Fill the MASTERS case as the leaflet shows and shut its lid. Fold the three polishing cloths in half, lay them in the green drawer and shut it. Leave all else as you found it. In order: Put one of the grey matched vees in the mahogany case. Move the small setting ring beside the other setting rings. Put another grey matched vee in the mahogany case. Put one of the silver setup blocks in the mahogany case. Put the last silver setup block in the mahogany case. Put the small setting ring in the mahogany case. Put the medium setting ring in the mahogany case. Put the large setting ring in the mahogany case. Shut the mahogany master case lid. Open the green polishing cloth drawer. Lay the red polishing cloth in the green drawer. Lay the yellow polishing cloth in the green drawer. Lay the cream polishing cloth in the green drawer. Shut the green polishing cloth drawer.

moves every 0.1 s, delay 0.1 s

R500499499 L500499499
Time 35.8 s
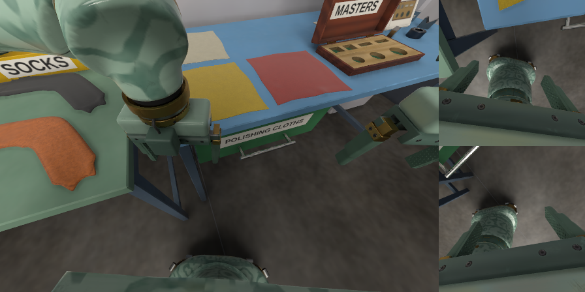C557 R568556280500600500600500496110e631527255 L483566286499600500600501495110e412515299 E503557

E490495
E466481
R500500500 L500500500 E432463
E400446
E380435
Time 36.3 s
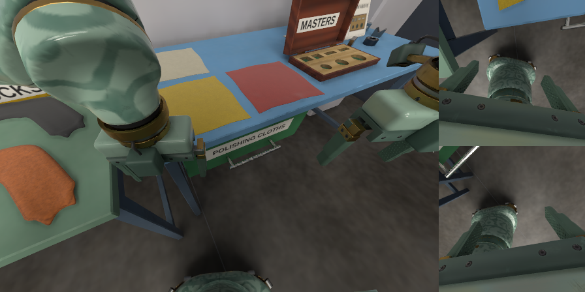C552 R559558290500600500599500513110e625528276 L474568281499600500599501513110e402517281 E493552

E378433
E392441
E421457
hold
hold
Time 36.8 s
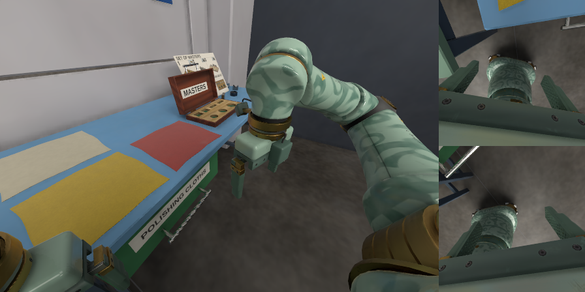C534 R518564309500600500577500564110e582535333 L452574256500600499577501564110e391523217 E460534

hold
hold
hold
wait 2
R500498499 L500498499
R501495499e501495499 L501495499e501493497
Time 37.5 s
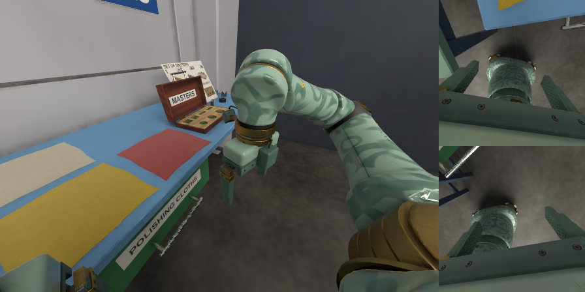C533 R515564309500600500574500567110e578535336 L451574254500600499574501567110e391524213 E458533

R501490499e503489497 L501490499e503486495
R501486498e504484495 L501485499e505481493
R501482498501500501500e504480494 L501482499501500501500e506477491
R501478499e504477493 L501478499e507473490
R501475499e503474493 L501475499e508471490
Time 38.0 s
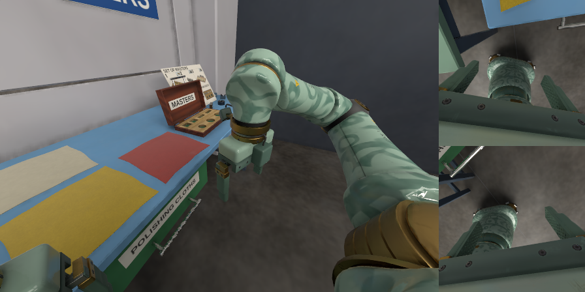C533 R512564312499600501574500567110e576534337 L448574257499600500574501567110e391521212 E458533

R501471499e503471493 L501471499e508469489
R501476499e503475494 L501476499e507474491
R500481500e502480495 L501481500e506480493
R500481500e503480494 L500481500e506479493
R500477499e503475493 L500477500e507474491
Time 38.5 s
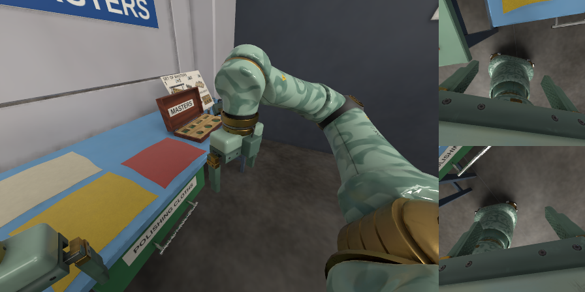C533 R508563317499600500574500567110e573533338 L444573262499600500574501567110e391518212 E458533

R501477499e503474493 L501477499e507474492
R500478500e503476494 L501477500e507475492
R500478500e503476494 L500478500e507476492
R500477499e503475494 L500477499e507475492
R500477499e503474494 L501477499e507475493
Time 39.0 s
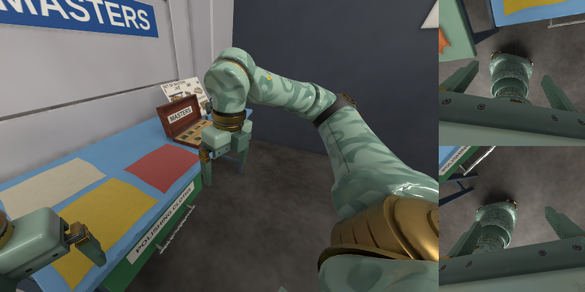C533 R503564322499600500574500567110e570532340 L439574267499600500574501567110e390517213 E458533

R500481500e503478495 L501481500e505478495
R500482500e502481495 L500483501e505481495
R500480500e502478495 L500480500e505478494
R501479499e503476494 L500478499e505476493
R501478499e502475494 L500477499e506476494
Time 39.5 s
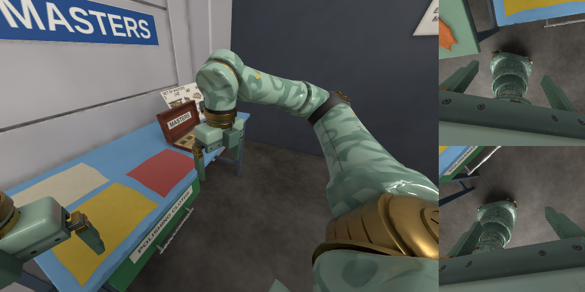C533 R500564326499600501574500567110e567532342 L435574271499600500574501567110e389518215 E458533

R500477500e502475495 L500477500e506475494
R500479500e501476495 L500479501500500499500e506477495
R500482500e501479496 L501482500e505480496
R499481500500500500500e501479496 L500482500e505480496
R500481500e501479496 L500481500e505480496
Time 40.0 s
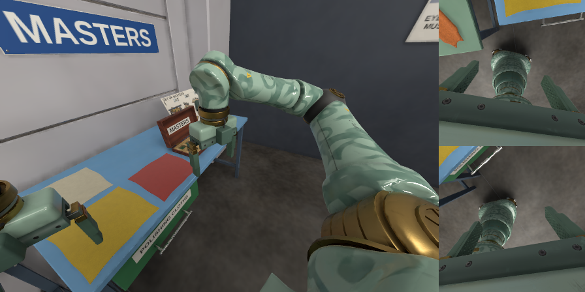C533 R496565330499600500574500567110e565529342 L431575275499600499574501567110e389516216 E458533

R501484500e501482496 L500484499e504483497
R500483500e501480496 L500483500e504481497
R500483500e501478496 L500483500e505479497
R500487500e501481496 L500487500e504482498
R500492500e501487498 L500491500e502489498
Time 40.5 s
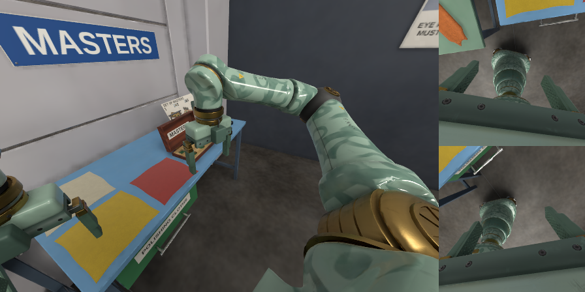C533 R493567334499600500574500567110e563529344 L428577278499600499574501567110e389516218 E458533

R499496500500500500500e500493499 Le502494500
L500499500
hold
R501498499500500500500
hold
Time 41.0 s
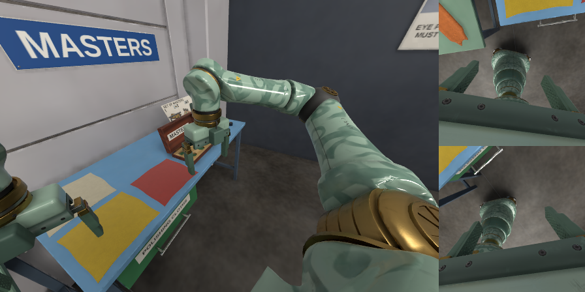C533 R492568334500600500574500567110e562529343 L428577279499600499574501567110e389516218 E458533

hold
R500499500 B500500506
B500500520
B500500536
B500500550
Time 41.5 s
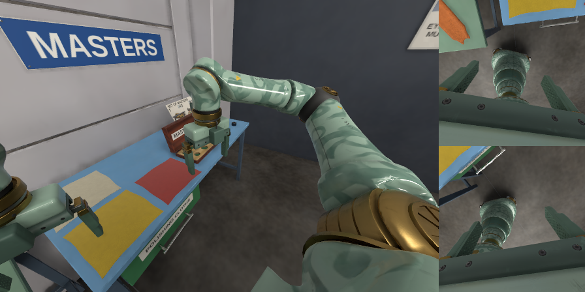C533 R492567334499600500574500567110e562529343 L428577279499600499574501567110e389516218 E458533

B500500561
B500500567
B500500567
B500500559
B500500549
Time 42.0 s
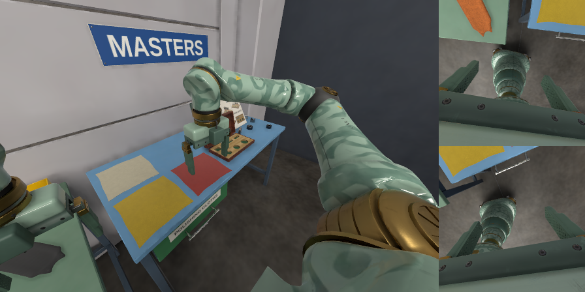C533 R492567334500600500574500567110e566529342 L428577279499600500574501567110e389516221 E458533

B500500536
B500500519
B500499505
B501495500
B502490499
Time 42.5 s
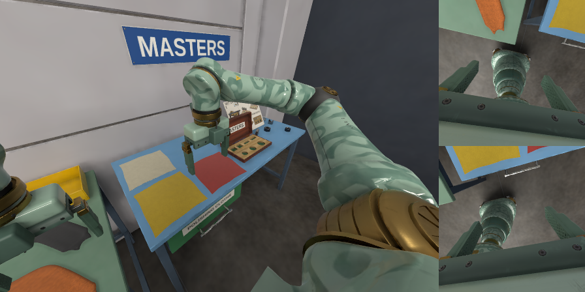C533 R492567334500600500574500567110e562529344 L428577279499600500574501567110e389516218 E458533

B504486500
B505481500
B505476500
B506472500
B508468501
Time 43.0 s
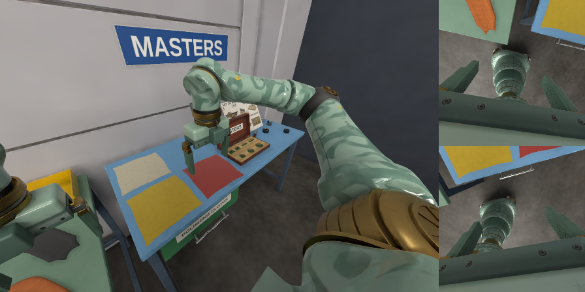C533 R492567334500600500574500567110e562529342 L428577279499600500574501567110e388516217 E458533

B509463501
B509459500
B510456500
B511452501
B512449501
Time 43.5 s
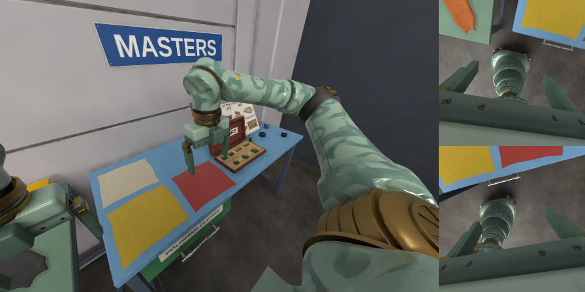C533 R492567334500600500574500567110e562529344 L428577279499600500574501567110e389516218 E458533

B513446500
B514442500
B514439501
B515437501
B515435501
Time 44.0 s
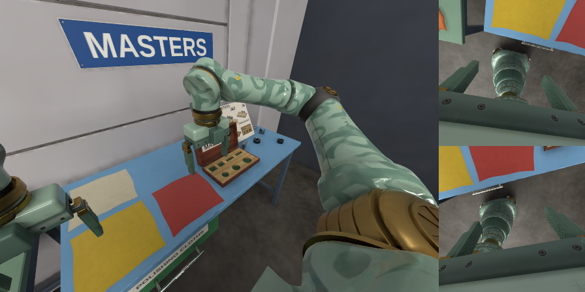C533 R492567334500600500574500567110e560529340 L428577279499600500574501567110e387516215 E458533

B516433501
B516432501
B516430500
B516430500
B517428501
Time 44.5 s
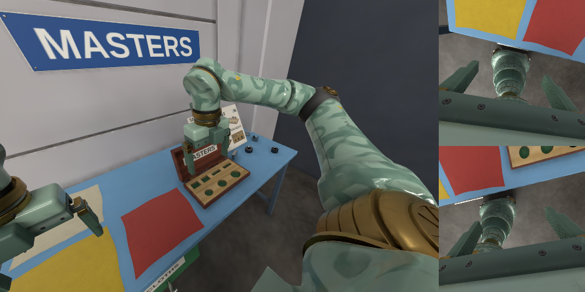C533 R492567334500600500574500567110e560529340 L428577279499600500574501567110e387516214 E458533

B517429501
B517428501
B517429501
B516430501
B516430501
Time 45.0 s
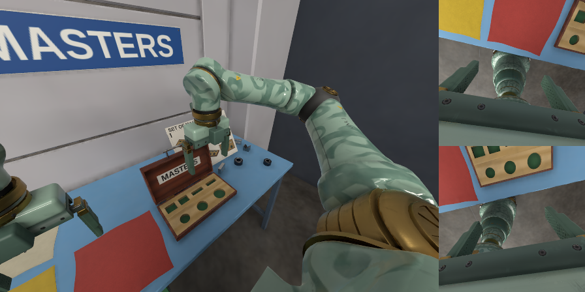C533 R492567334500600500574500567110e562529343 L428577279499600500574501567110e389516218 E458533

B516432501
B516434500
B515436500
B514438501
B514440501
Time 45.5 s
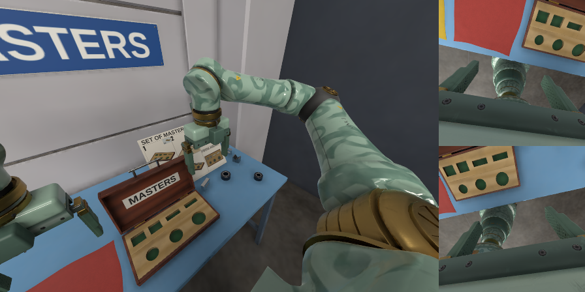C533 R492567334500600500574500567110e561529341 L428577279499600500574501567110e387516215 E458533

B513443500
B513446500
B512450501
B511454501
B510457501
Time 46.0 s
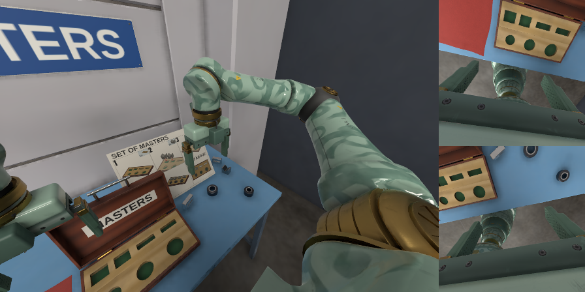C533 R492567334500600500574500567110e561529341 L428577279499600499574501567110e387516215 E458533

B509460500
B508464500
B507468500
B506473500
B505478500
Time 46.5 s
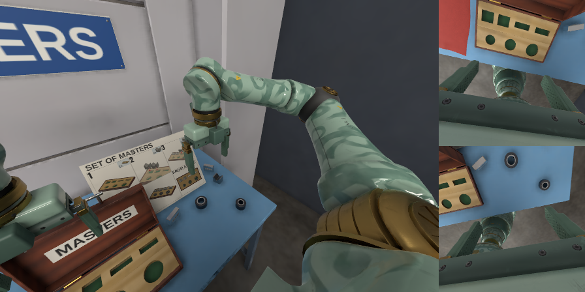C533 R492567334499600500574500567110e562529343 L428577279499600499574501567110e389516217 E458533

B505482501
B503487501
B502492500
hold
hold
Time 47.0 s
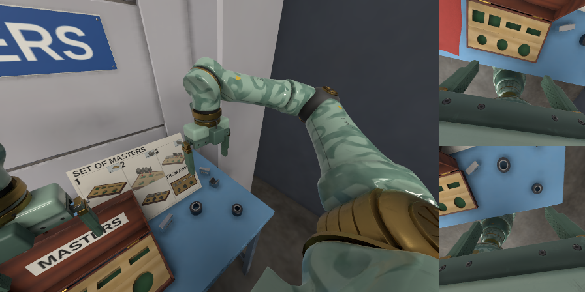C533 R492567334500600500574500567110e562529343 L428577279499600499574501567110e389516217 E458533

hold
hold
hold
hold
hold
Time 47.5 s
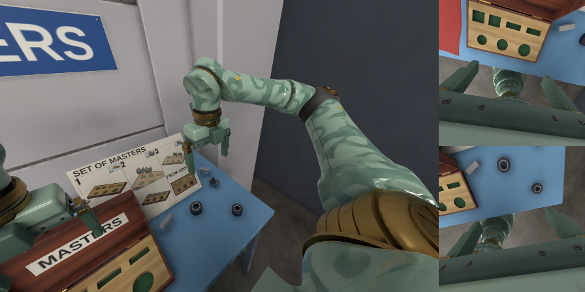C533 R492567334500600500574500567110e562529344 L428577279499600500574501567110e389516218 E458533

E502500
E517503
E545507
E577512
E599515
E602516
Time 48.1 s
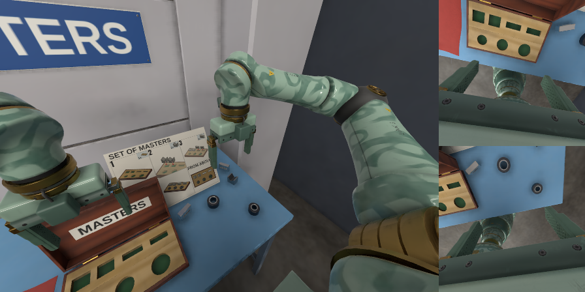C535 R514567334500600500586500551110e585528328 L440576293499600500586501550110e389515241 E470535

E583513
E550508
hold
hold
hold
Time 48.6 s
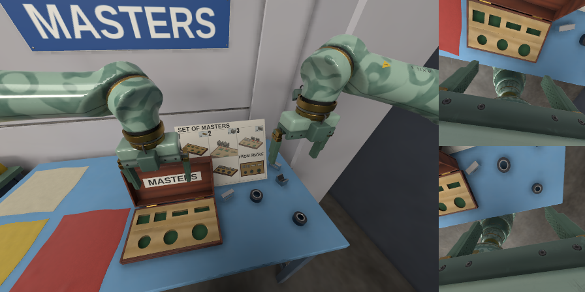C538 R549565323500600500598500518110e614527294 L465575310499600500598501518110e400514279 E490538

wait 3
E504500
E519498
E545496
E577493
E607490
